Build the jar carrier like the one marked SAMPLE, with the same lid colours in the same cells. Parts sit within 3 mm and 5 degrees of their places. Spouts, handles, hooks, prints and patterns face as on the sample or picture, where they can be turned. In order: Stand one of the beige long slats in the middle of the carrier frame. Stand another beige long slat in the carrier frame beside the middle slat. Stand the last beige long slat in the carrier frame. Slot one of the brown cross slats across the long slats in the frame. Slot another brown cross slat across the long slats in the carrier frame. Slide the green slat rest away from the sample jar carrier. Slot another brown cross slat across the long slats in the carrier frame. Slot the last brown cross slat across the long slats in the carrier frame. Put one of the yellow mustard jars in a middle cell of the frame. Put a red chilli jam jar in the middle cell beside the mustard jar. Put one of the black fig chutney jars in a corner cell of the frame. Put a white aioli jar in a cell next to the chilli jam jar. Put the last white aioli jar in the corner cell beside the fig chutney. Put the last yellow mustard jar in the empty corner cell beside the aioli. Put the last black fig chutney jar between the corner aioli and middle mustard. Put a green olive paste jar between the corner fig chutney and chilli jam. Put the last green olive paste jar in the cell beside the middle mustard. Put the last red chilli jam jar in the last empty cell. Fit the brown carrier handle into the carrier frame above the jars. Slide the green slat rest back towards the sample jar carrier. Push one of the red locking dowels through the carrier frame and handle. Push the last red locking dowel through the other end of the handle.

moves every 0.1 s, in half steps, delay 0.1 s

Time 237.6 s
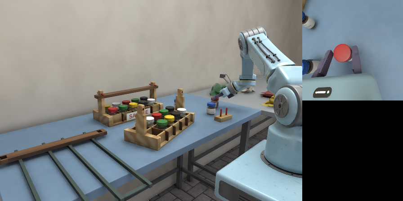C516 R594579566431558544554500584051e604500485

R499444501494498484500
R497454500489496470500
R500470500482494457500
R500484500477494448500
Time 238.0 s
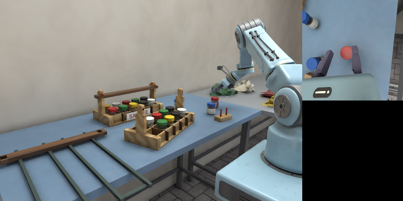C516 R594569566441571539552496585051e599493481

R501496501476492444500
R500504500476490444500
R501508499474490445500
R501510499472490445500
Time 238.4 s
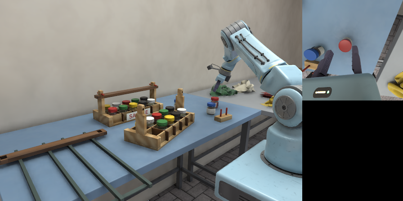C516 R594568565474594521544492589051e584495481

R501512499470490446500
R501514499471490450500
R503514497475492461500
R501510499482494471500
